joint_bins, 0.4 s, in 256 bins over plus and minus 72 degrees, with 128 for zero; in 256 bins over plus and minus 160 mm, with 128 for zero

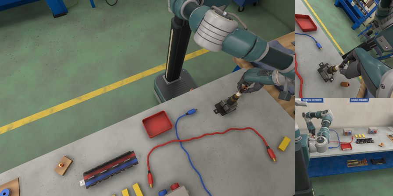R joints 108 15 -117 71 -51 110 24, 516 -74 1008, 0 0 -100, -91 -42 0, 1, tips 14 35 124, 16 57 126, 7 44 65, -10 41 58, -21 41 52. Torso joints 681. Base. Camera 667 -576 1608, -43 16 -89, 41 91 -3

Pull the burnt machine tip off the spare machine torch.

135 130 130 158 89 123 70 0 128 132 126 128 125 127 128 129 127 127 129 126 128 128 128 128 128 128 128
